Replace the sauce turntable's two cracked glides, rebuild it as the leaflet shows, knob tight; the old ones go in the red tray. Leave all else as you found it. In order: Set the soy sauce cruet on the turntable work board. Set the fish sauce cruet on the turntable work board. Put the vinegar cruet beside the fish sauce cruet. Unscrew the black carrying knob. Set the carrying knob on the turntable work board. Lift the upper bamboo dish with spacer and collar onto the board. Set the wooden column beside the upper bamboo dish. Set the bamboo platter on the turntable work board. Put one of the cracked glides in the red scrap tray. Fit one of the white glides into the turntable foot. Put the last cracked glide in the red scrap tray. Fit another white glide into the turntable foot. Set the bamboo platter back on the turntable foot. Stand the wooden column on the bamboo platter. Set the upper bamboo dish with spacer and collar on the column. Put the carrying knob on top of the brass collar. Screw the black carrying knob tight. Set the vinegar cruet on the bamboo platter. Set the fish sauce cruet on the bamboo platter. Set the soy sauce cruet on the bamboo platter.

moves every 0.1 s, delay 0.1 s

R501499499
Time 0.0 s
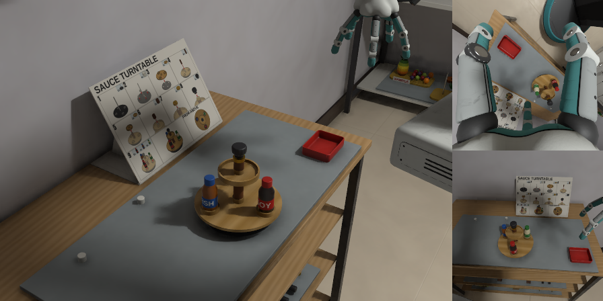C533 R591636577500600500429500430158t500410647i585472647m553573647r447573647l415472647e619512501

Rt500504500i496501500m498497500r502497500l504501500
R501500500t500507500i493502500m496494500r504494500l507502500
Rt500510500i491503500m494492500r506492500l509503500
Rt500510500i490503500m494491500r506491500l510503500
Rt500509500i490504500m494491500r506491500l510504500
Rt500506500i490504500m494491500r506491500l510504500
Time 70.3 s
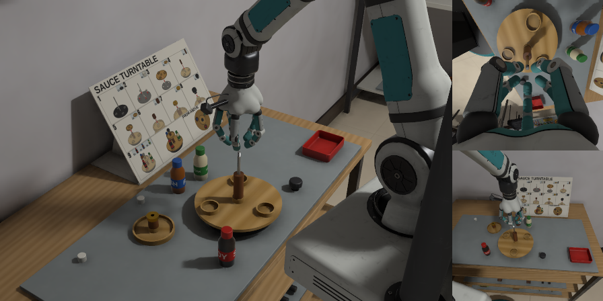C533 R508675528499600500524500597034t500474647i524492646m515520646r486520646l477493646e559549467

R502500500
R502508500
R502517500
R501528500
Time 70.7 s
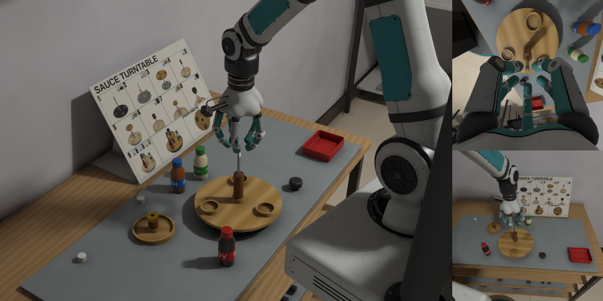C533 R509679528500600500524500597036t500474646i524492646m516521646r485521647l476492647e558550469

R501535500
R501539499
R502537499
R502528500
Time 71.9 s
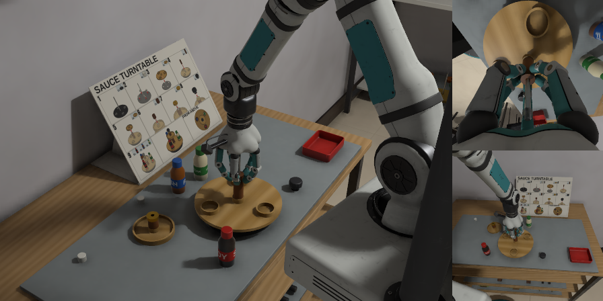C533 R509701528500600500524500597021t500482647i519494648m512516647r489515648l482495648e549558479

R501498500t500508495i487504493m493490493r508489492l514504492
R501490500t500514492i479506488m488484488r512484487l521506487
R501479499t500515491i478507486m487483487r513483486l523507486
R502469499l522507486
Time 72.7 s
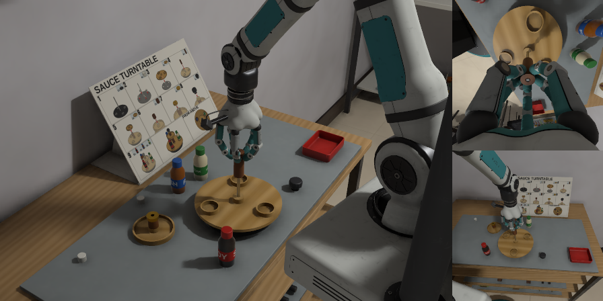C533 R509681528500600500524500597018t500483646i518495647m511514646r490513646l483496647e557550469

R501462500
R501462500
R501463498
R498472493
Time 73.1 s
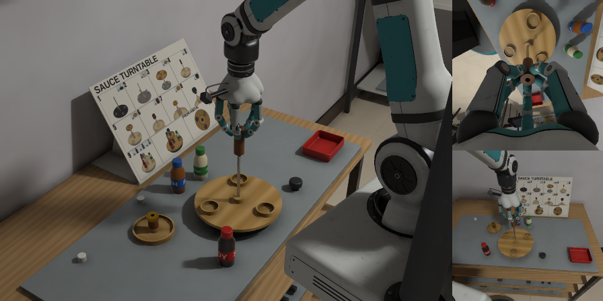C533 R509664528500600500524500597018t500482646i518495647m511514646r490513646l483495647e563546462

R495485487i479505487m488485489
R488504481
R482520475
R478532473
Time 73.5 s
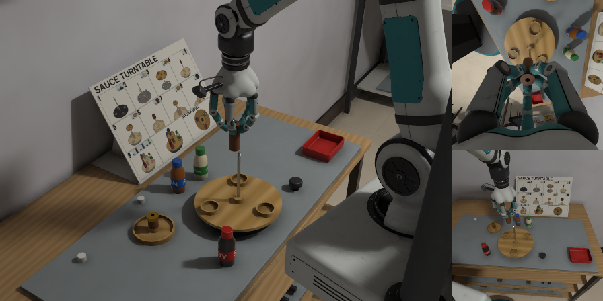C533 R503665520500600500525500597018t500482646i517495647m511514646r490513646l483495647e563546459

R476537473
R475540475t500515491i478504487r513485488l522504487
R476541476
R476542478
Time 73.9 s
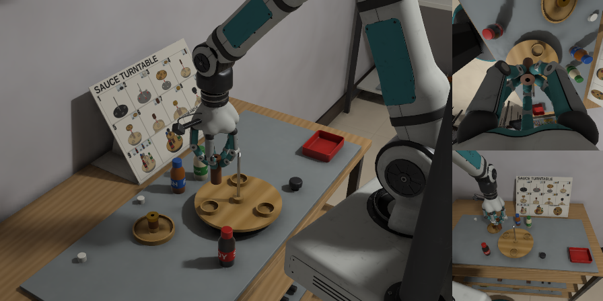C533 R492683508501600500525499597018t500482646i517495647m511514646r490513646l483495647e551550463

R476543480
R477544482
R479544483
R484540487
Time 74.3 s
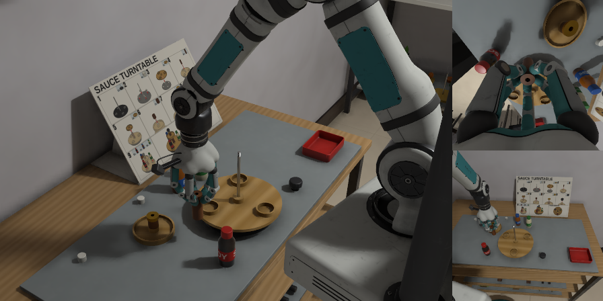C533 R482702500501600500525500597018t500482646i517495647m511514646r490513646l483495647e536560467

R488535491
R494525495
R499515498t500511494i483503491m490489493r510488492l517503491
R502506500t500504498i494501497m497496497r504496497l506501497
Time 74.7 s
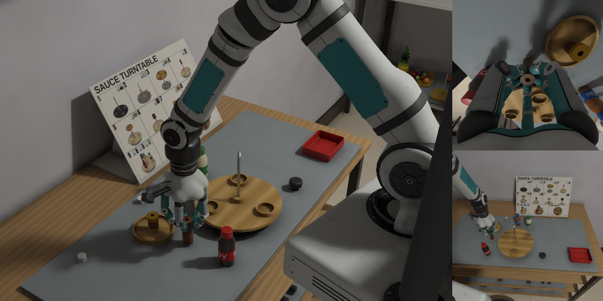C533 R478714497501600500524500597018t500482646i517495647m511514646r490513646l483495647e528567470

R502501500t500499500i501500500m501500500r500501500l499500500
hold
Rt500499500m500501500r500500499
Ri500500499r500500499l500500499
Rt500497499i502499499m501502499r498502499l498499499
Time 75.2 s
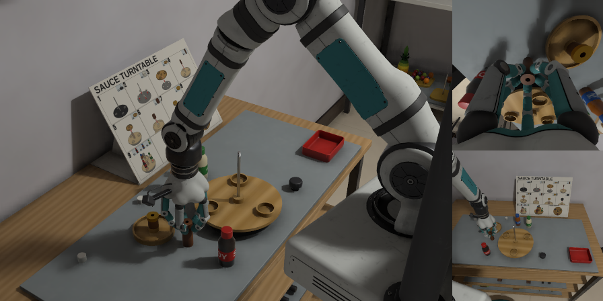C533 R478714497500600500524500597022t500480647i520494647m512515647r489515647l481495647e528567470

Rt500493500i506497500m504506500r495507500l493497500
Rt500493500i507497500m504507500r495507500l492496500
Rt500496500i504498500m503504500r497505500l495498500
Rt500499500m500501500r499502500
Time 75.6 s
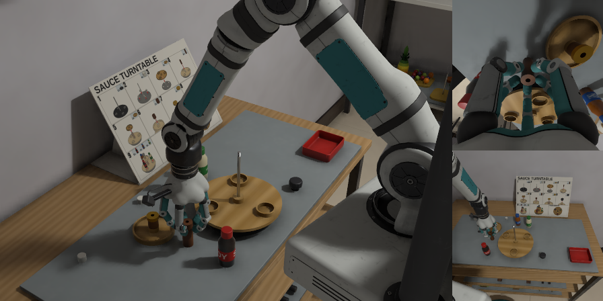C533 R478715497500600500524500597035t500474647i525492646m515521646r485520646l476492647e528567470

hold
hold
R501490500
R501479500t500498500i502500500m502502500r499502500l498499500
R504468501t500494500i505498500m504505500r497505500l495498500
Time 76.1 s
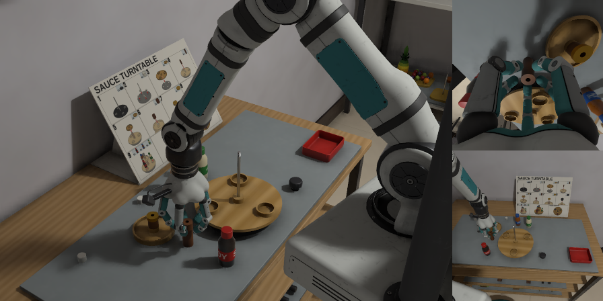C533 R478712497500600500524500597036t500474646i525492646m515521646r484521646l475492646e530564468

R508464501t500491500i509497500m506508500r495508500l492497500
R517470501t500491500i509497500m505508500r495507500l491497500
R528481500l494498500
R539491500
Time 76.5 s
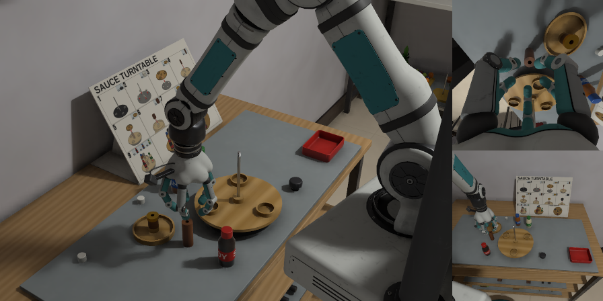C533 R483699498500600500524500597054t500464646i533489646m520528646r480528646l467489646e540556465

R548499500
R552504503
R552506507
R549508514
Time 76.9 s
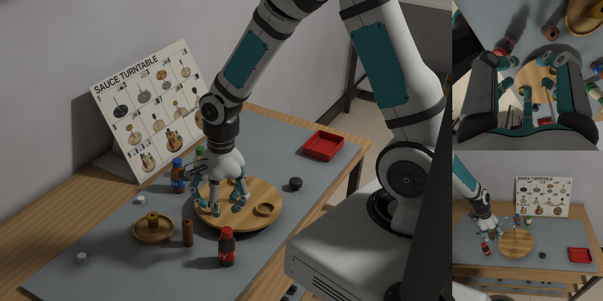C533 R503699499500600500524500597057t500463646i535488646m521530646r479529646l465489646e550551465

R545509522
R538510531
R531511534
R521509529
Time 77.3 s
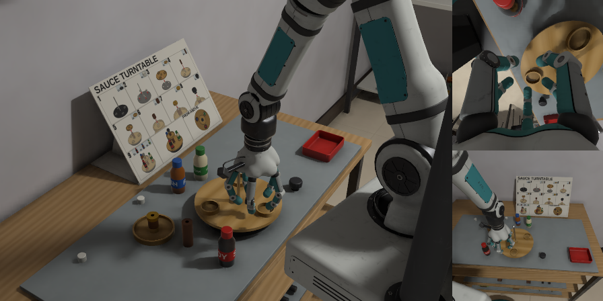C533 R521703510500600500525500597057t500463646i535488646m521530646r479529646l465489646e555553473

R513506520
R506502511
hold
hold
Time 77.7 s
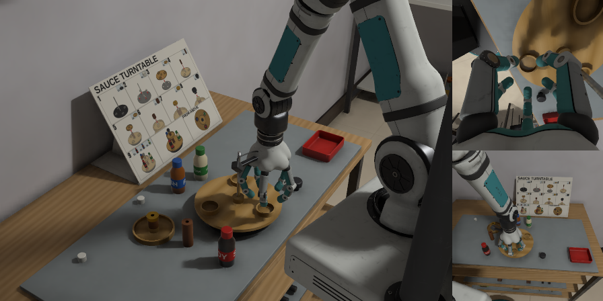C533 R526706517500600500524500597057t500463646i535488646m521530646r479529646l465489646e555554477

hold
hold
R500510500
R500521500
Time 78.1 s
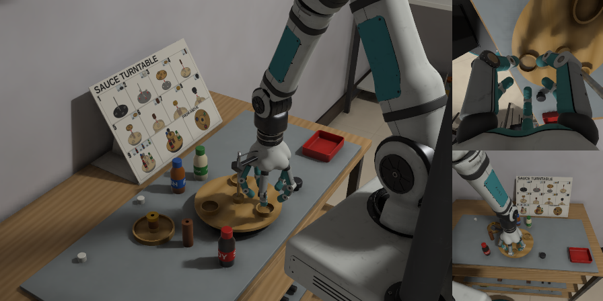C533 R526706517500600500524500597057t500463646i535488646m521530646r479529646l465489646e554555478

R500525500
R501522500
R501515499
R501507499
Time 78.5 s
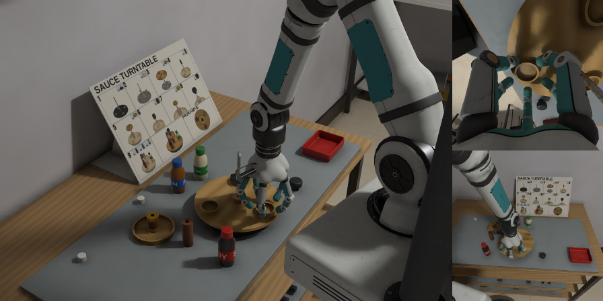C533 R525717517501600500525500597057t500463646i535488646m521530646r479529646l465489646e549561484

hold
hold
hold
Rt500503500i497501500m499498500r501498500l503501500
Rt500505500i496502500m498497500r502497500l504501500
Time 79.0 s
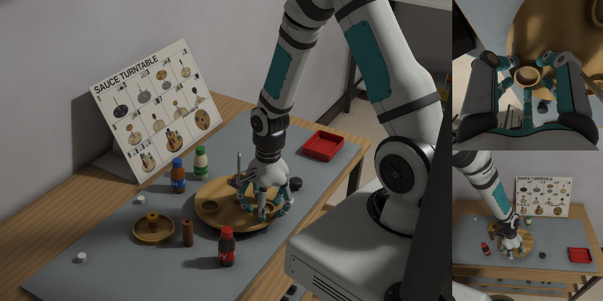C533 R525718517500600500524500597057t500463646i535488646m521530646r479529646l465489646e549561485

hold
Rt500505500i496501500m498497500r502497500l504501500
Rt500505500i496501500m498497500r502497500l504502500
Rt500505500i496501500m498497500l504502500
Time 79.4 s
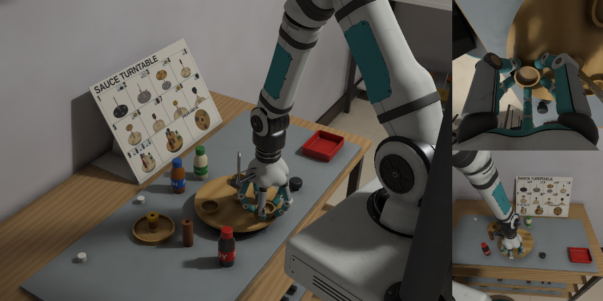C533 R525718517500600500524500597047t500469647i530490646m519526646r481526646l470490647e549561485

Rt500499500i496501500m498497500r502497500l502501500
Ri496501501m498497501r499501501l499499500
Rt500502499i499500500m500499500r500499500l502500499
Rt500515495i484506492m490487493r510486493l518506492
Rt500526487i470510480m482474481r520473481l533511480
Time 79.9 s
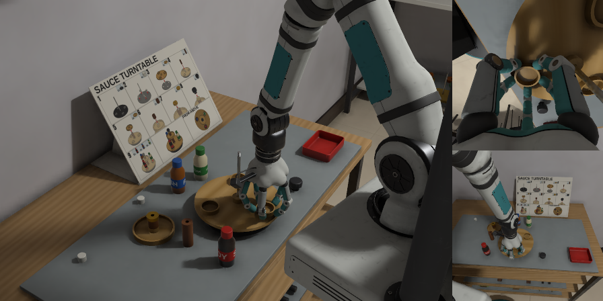C533 R525717517500600500524500597043t500471646i527491647m517524646r482525646l471491646e549561485

Rt500531481i461513470m476467471r525466471l541513470
Ri462512472l540513472
Rt500529482i463512473r523466472
Rt500528483m477468473l539512473
hold
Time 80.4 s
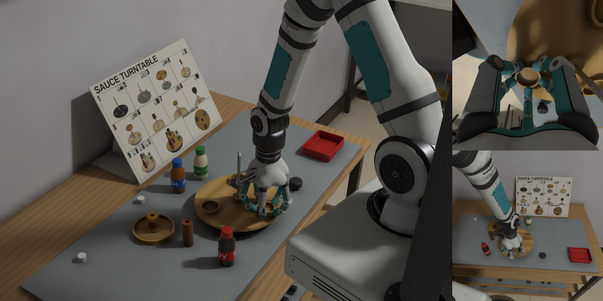C533 R525718517500600500525500597041t500473645i526492645m517523645r483525646l473491645e549561485

hold
R501489500
R501478499
R501469499
R501463499
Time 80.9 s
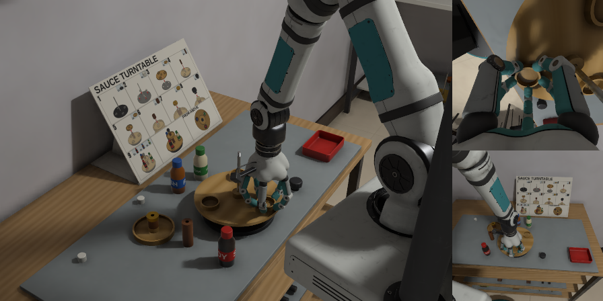C533 R525710517501600500524500597041t500474645i526492645m517523645r484525646l473491645e553557479

R501461500
R501462500i464512474m476468473l538513473
R501462500
R501462500
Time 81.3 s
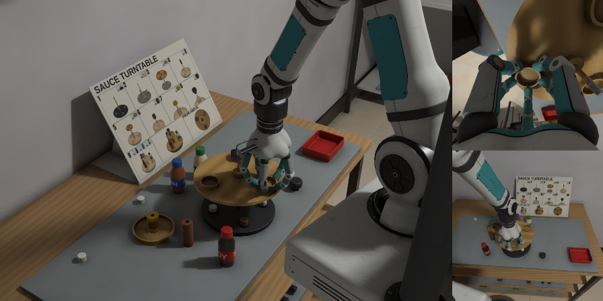C533 R525694517501600500524500597041t500474645i526492645m517523646r484525646l473492645e561549468

R501462500
R501463500
R501468500r522465472l538513473
R501476500
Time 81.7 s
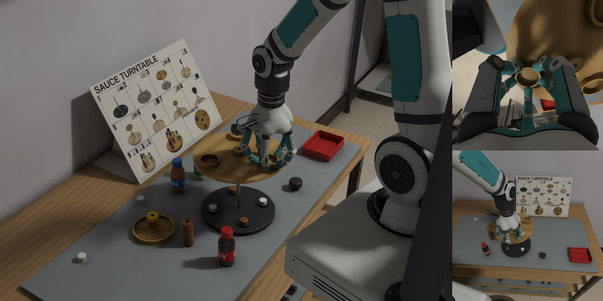C533 R525678517501600500524500597041t500474645i526492645m517523646r484525646l473492645e568544458

R501487500
hold
hold
hold
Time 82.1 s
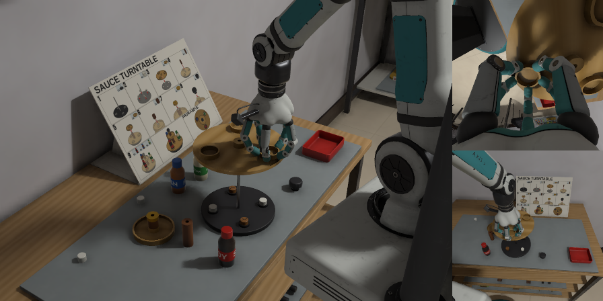C533 R525676517501600500524500597041t500474645i526492645m517523646r484525646l473492645e569544457

hold
R503496509501500502500
R504493520
R506492532
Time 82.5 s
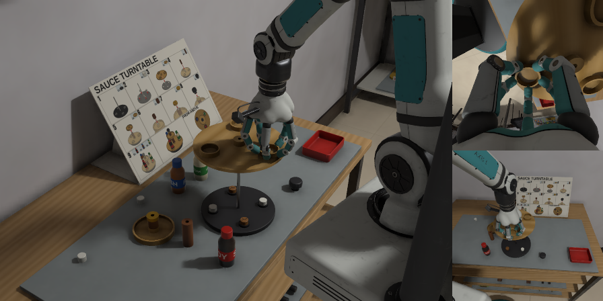C533 R526674521500600500524500597041t500474645i526492645m517523646r484525646l473492645e569544458

R508492543
R510495549
R511501550
R512511547
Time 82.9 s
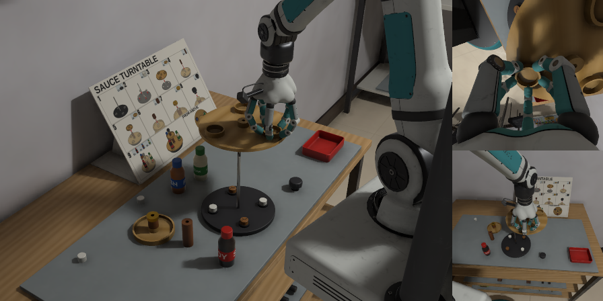C533 R529673541499600500524500597041t500474645i526492645m517523646r484525646l473492645e566548470

R514520543
R514529537t501528482i464512475m475468472r521464472l538514473
R513536531
R512541526
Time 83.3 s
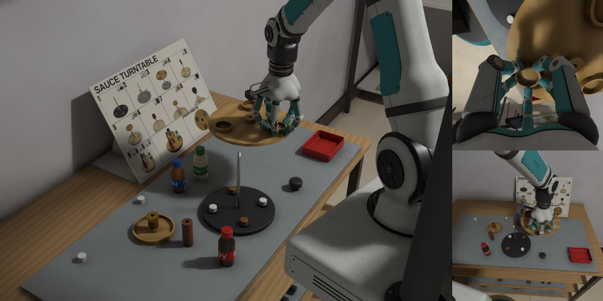C533 R534686558500600500524501597041t500474645i526492645m517524645r483525646l473492645e563557486

R511544523
R510545522
R509545521
R507544519
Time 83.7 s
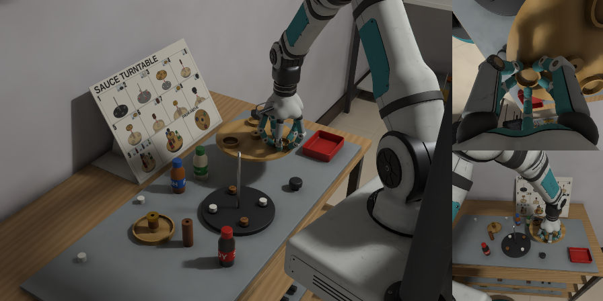C533 R539706569500600500525500597041t500474645i526493645m516524645r483525646l473492645e561570501

R505543516
R503535511
R501525505
R500516501l538515473
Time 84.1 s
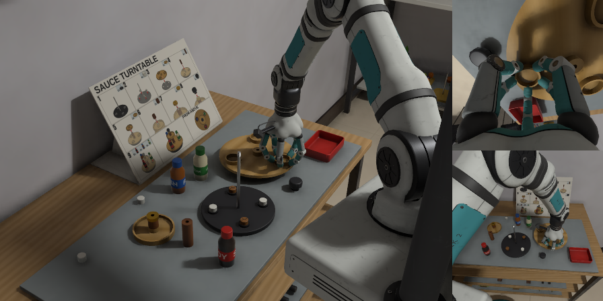C533 R540722574500600500525500597041t500474645i526493645m516524645r483525646l473492645e560582510

R500511499t501522488i472509483m481474481r517472481l530512482
Rt500508496i490503495m493490495r506489495l511505495
Rt500499500i500500501m500500501r500500501l501500500
R500497499i501500500m500501500r499500500l500499500
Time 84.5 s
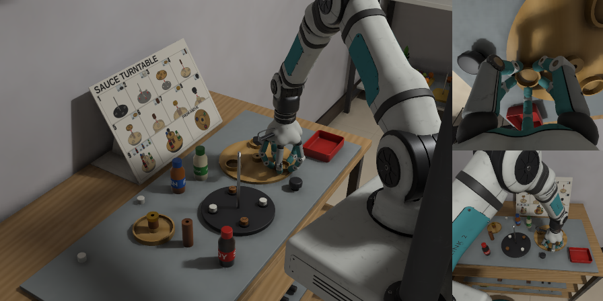C533 R540725574499600500525500597043t500472645i527492646m517524646r482526646l471491646e560584512

R501498499500500500500r500500499l500500499
R501498499t500500499i500500499m500500499r500500499l500500499
Rt500498499i502500499m501502499r499501499l498500499
Rt500493500i506498500m503504500r497504500l495498500
Rt500492501i507497500m504505500r496505500l494498501
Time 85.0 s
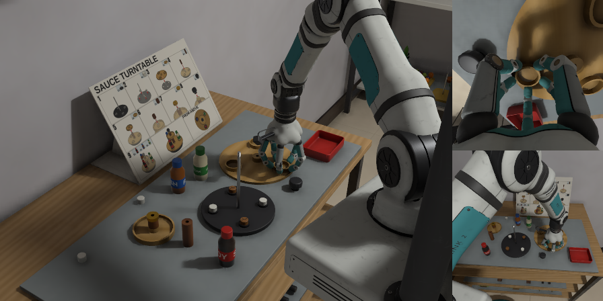C533 R540724574500600500525500597047t500470645i529492646m518527646r481528646l469490645e560583511

Rm503503501r497503501l496498501
Ri503498501r499500501
hold
hold
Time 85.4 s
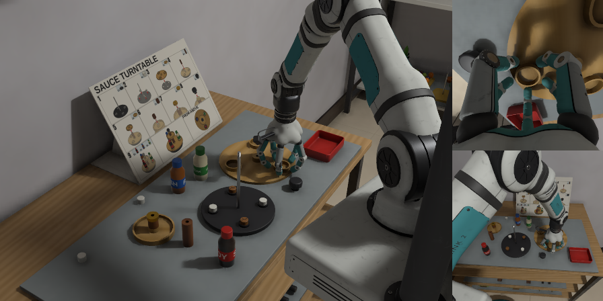C533 R540724574500600500525500597058t500463646i535488647m522530647r478530647l465488646e560583511

hold
R500499499
hold
R500499498
hold
R500499499
hold
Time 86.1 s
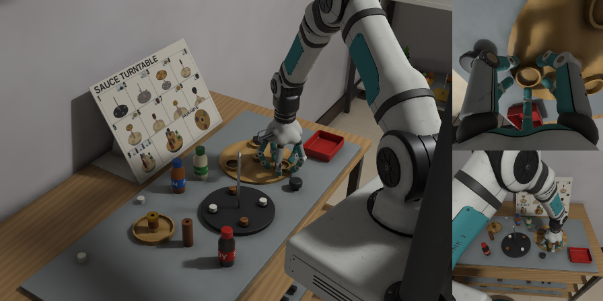C533 R540724574500600500525500597058t500463646i535488647m522530647r478530647l465488646e560583511

R500498499
R500489499500501500500
R499480497t500501501i498501500m499498500r501498500l501501501
R491477491500503500500t500504501i495502500m497495500r503495500l504502501
R480479483500506500500t500508500i492503500m495493500r505492500l508503500
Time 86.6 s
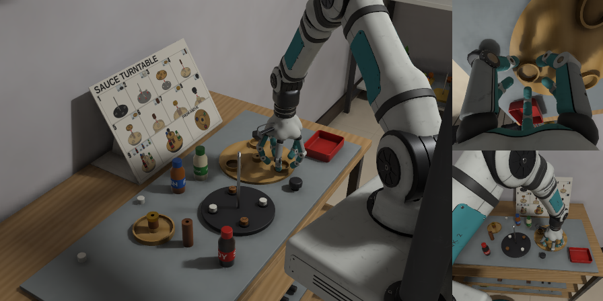C533 R538718573499600500527500596055t500464647i534489647m521529647r479529647l466489647e559579508

R469482474500508500500t500510500i490503500m494491500r507491500l510503500
R462486467500510500500t500506500i495502500m497495500r504495500l506502500
R459490465500510500500t500505500i494502500m496495500r504495500l506502500
R459493465500510501500t500501499i498501499m498498499r502498499l503501499
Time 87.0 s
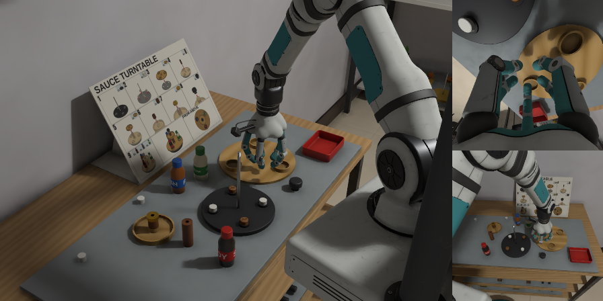C533 R523712560500600501540499592037t500473647i526492647m516521647r485521647l474492647e552572499

R460495466499510501500t500509496i488504494m492490494r508489494l512504494
R463497467499509500500t500502500i498500500m499498500r501499500l502500500
R471498474500507500500t500503499i495501498m497496498r503496498l505501498
R481499482500505501500t500509496i487504493m492489493r508489493l514504493
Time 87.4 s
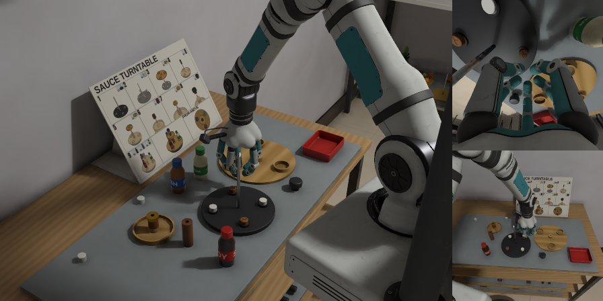C533 R507711546500600501552499586026t500477646i520493645m512517645r489516645l480493645e545569492

R491499492t500499501i502499501m501502501r498503501l498499501
Rt500501500i498501500m499499500r501499500l502501500
R501499500t500494503i509497505m506508505r494509505l490497505
Rt500497502r496505503
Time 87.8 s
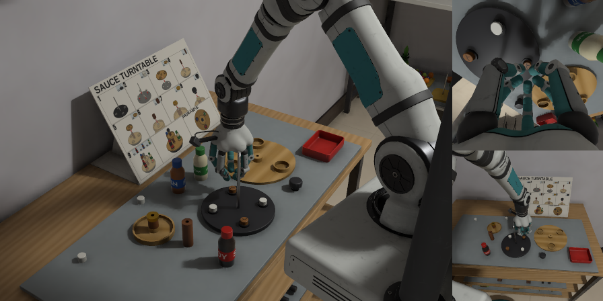C533 R504711544499600501553500585021t500479645i517494644m510514644r490514644l483494644e544569491

hold
hold
Ri501500501
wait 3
R501500500
R502506500
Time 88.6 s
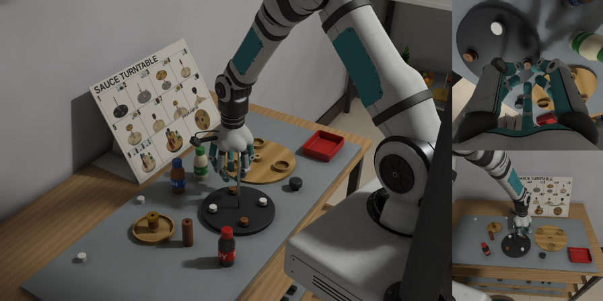C533 R504711544499600501553500585030t500477647i522493647m513518646r487518647l478493646e544569491

R503513500
R503520500499500499500
R503523501
R503519500
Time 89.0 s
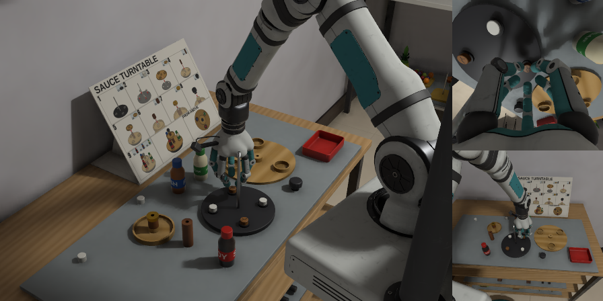C533 R505717544500600500553500585030t500477647i522493647m513518646r487518647l478493646e541574495

R502511500t500502500i498501500m499499500r501498500l501501500
R501505499t500506500i495502500m498497500r503496500l504502500
R501503499
Rt500506500i494502500m497497500r503496500l505501500
